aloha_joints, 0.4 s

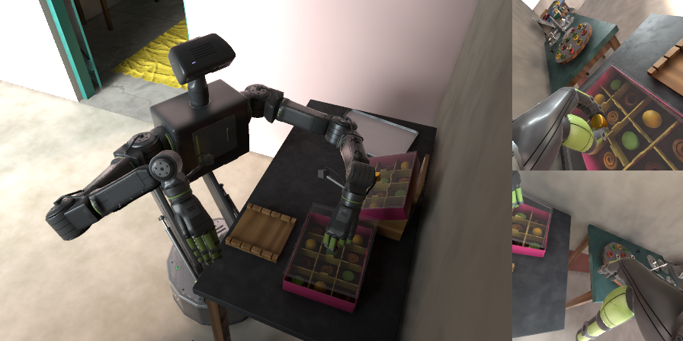R joints 98 64 -63 123 -100 97 -124, 424 -251 238, 0 0 -100, 100 0 0, 96, tips 15 -12 123, 21 106 124, 4 106 125, -13 107 122, -28 104 102. L joints 82 29 -68 74 92 -73 -29, 577 87 105, 3 5 -100, -34 94 4, 11, tips 16 -36 122, 24 -64 125, 6 -61 124, -10 -43 56, -22 -42 50. Torso joints 329. Base. Camera 985 -504 1053, -58 44 -69, 61 79 -2
[1.423, 0.506, -1.179, 1.299, 1.602, -1.282, -0.503, 0.12, 0.016, -0.036, 0.122, 0.024, -0.064, 0.125, 0.006, -0.061, 0.124, -0.010, -0.043, 0.056, -0.022, -0.042, 0.050, 1.718, 1.109, -1.102, 2.148, -1.743, 1.699, -2.165, 1.00, 0.015, -0.012, 0.123, 0.021, 0.106, 0.124, 0.004, 0.106, 0.125, -0.013, 0.107, 0.122, -0.028, 0.104, 0.102, 0.329, 0.000, 0.000, 0.000]

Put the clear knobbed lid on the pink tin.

[1.411, 0.515, -1.180, 1.312, 1.596, -1.270, -0.502, 0.00, 0.018, -0.052, 0.116, 0.022, -0.053, 0.121, 0.006, -0.055, 0.121, -0.011, -0.043, 0.056, -0.022, -0.042, 0.050, 1.716, 1.110, -1.103, 2.148, -1.744, 1.697, -2.164, 1.00, 0.015, -0.012, 0.123, 0.021, 0.106, 0.124, 0.004, 0.106, 0.125, -0.013, 0.107, 0.122, -0.028, 0.104, 0.102, 0.329, 0.000, 0.000, 0.000]
